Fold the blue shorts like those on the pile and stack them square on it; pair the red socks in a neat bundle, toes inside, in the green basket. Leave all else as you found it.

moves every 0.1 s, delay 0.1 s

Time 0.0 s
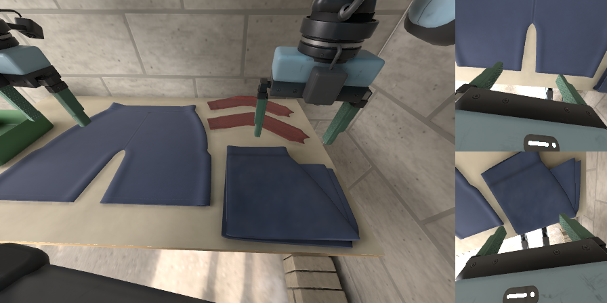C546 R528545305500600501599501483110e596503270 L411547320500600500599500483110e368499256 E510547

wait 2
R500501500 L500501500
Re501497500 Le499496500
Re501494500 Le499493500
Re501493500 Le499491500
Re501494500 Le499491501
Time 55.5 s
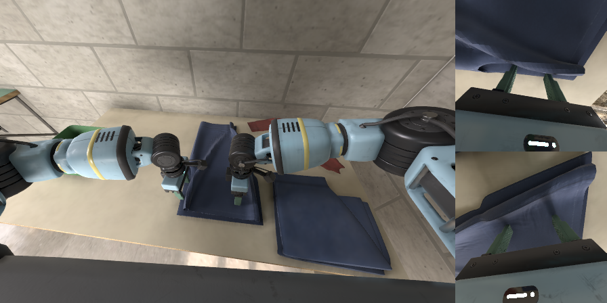C548 R510628316500600500487500401082e580546299 L459629318500600500488500401055e389556291 E503549

hold
R500501500
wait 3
R500502500
hold
hold
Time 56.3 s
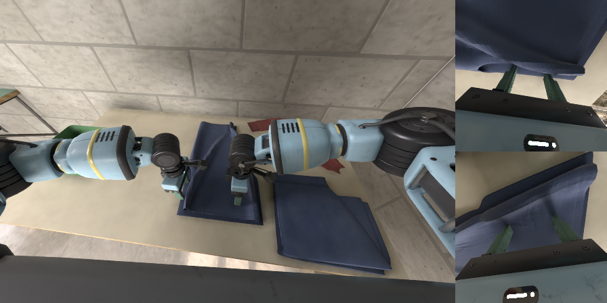C548 R510628316500600500487500401082e580546299 L459629318500600500488500401055e389556291 E503549

hold
R502502500
R505502499
R508502499
R509502499
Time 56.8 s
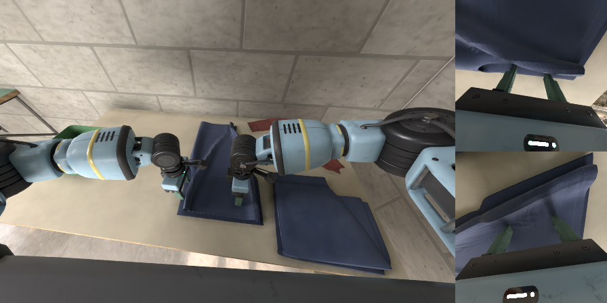C548 R511628316499600500488500401082e582546299 L460629318500600500488500401055e389556291 E503549

R510502499e506496499
R510502498
R509502498
R507502499
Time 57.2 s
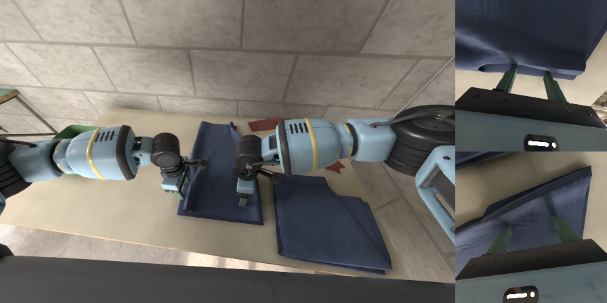C548 R515628315499600500488500401082e584544298 L460628318500600500488500401055e389556291 E503549

R505502499
hold
hold
hold
R502494500 L498495500
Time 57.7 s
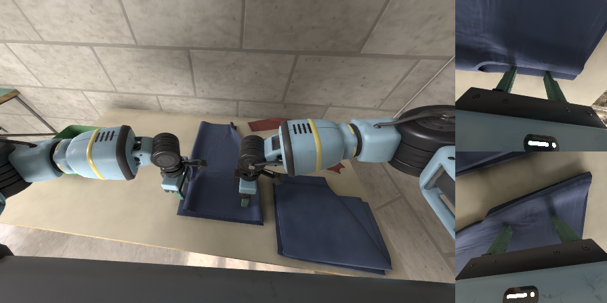C548 R516628315499600500488500401082e585544298 L459628318500600500488500401055e389556291 E503549

R502486500 L497486501
R501480501 L497479502
R500478501 L496477502
R500479502 L497478504
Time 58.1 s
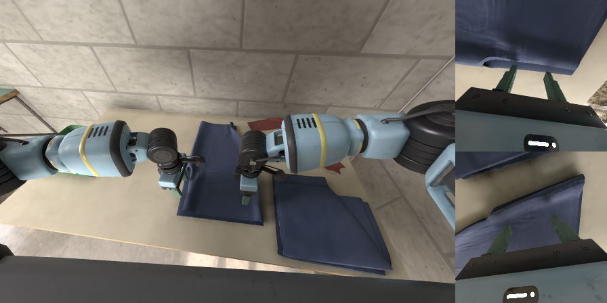C548 R516621315500600500487500401082e587540297 L458622319500600500488500401055e387553291 E503549

R501481505 L498481508500500500508
R500484514 L501483517e505488505
R499485523 L504485526500500500509
R499489527 L506488532
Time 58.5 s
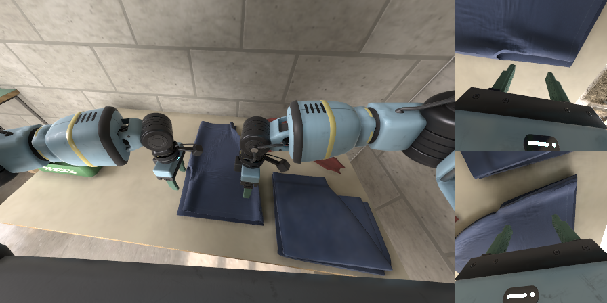C548 R516613320500600500487500401082e586537297 L458614324500600501488500401070e389548293 E503549

R499493530 L506493533500500500505
R498497528 L506497531
R498500526 L506500529500500500503
R499503524 L505502526
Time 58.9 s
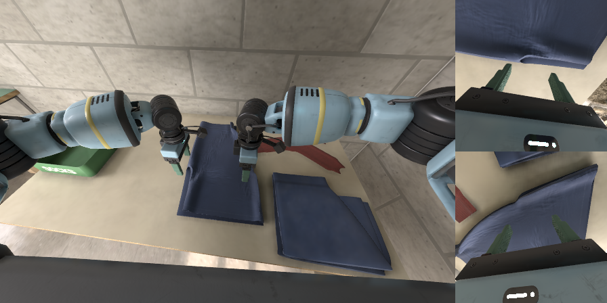C548 R516611332500600500487500401082e582538298 L461611338500600500488500401080e397548297 E503549

R499505522 L505504523
R499505519 L504505520
R498505515 L504506516
R499504509 L502504509
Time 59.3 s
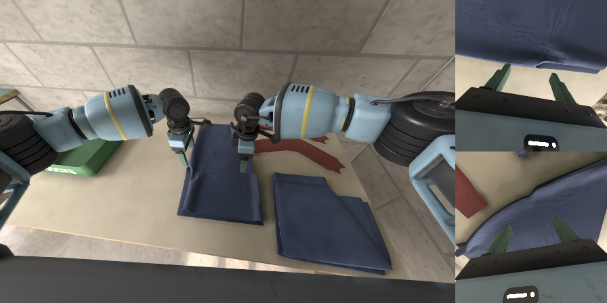C548 R515612341500600500487500401082e577540299 L462613348500600500488500401080e403550300 E503549

L500501503500500500503
L500500500
hold
hold
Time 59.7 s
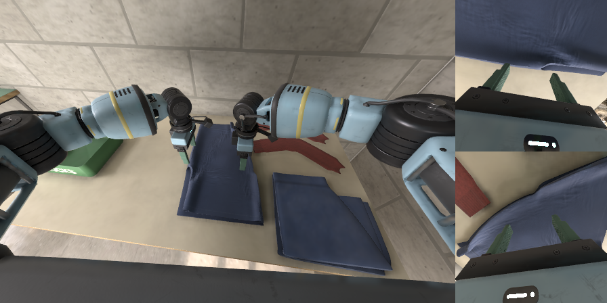C548 R515613343500600500487500401082e576541300 L463613349500600500488500401083e404550300 E503549

hold
R500505500 L501505500e500499500
R501510499500500500497e499502500 L503511499500500500497e502501501
R501516499 L504515499
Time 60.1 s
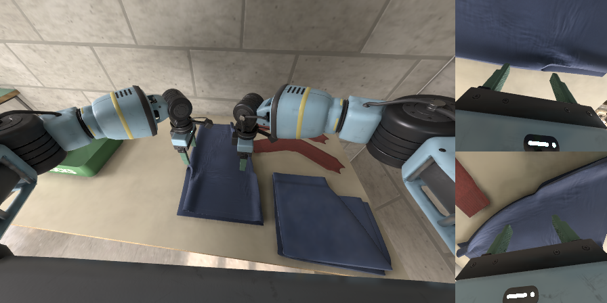C548 R515615342500600500487500401079e576541300 L463615349500600500488500401080e404550301 E503549

R501517500 L505517499
R501519499 L504519499
R501518499 L504518499500500500497
R501516499 L504516499
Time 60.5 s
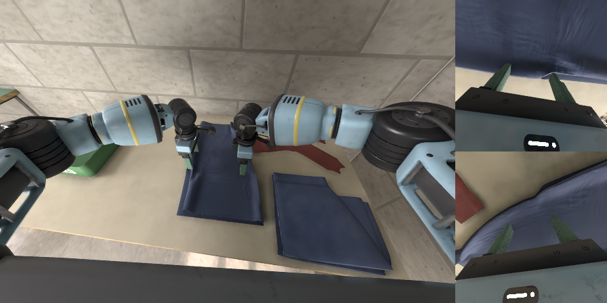C548 R516623342500600500487500401079e576545300 L465623348500600499488499401077e406554301 E503549

R501513499500500500497 L504512499
R500507500500500501497 L502507499
hold
R500500500500500500500
